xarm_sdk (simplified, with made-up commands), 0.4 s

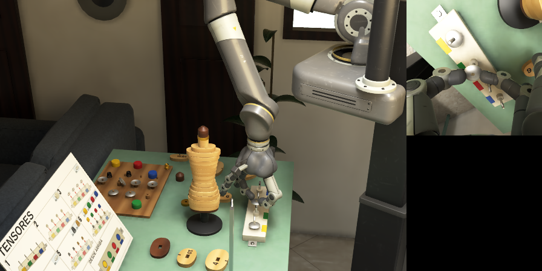R 237 175 70, 0 0 -100, 99 -15 0, 20, tips 0 -25 158, 30 104 172, 0 19 160, -30 103 172. Base. Camera -520 1336 981, 56 -69 -45, -78 -63 -1
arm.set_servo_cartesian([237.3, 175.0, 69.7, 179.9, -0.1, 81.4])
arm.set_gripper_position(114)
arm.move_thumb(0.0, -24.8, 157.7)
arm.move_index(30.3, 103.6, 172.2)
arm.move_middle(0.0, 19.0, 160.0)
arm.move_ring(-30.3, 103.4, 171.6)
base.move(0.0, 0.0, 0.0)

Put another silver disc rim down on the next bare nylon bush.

arm.set_servo_cartesian([237.9, 174.8, 63.0, 180.1, 0.3, 81.4])
arm.set_gripper_position(32)
arm.move_thumb(0.0, -22.5, 156.5)
arm.move_index(30.3, 104.4, 171.6)
arm.move_middle(0.0, 14.3, 158.0)
arm.move_ring(-30.3, 103.4, 171.5)
base.move(-0.2, 0.0, 0.0)
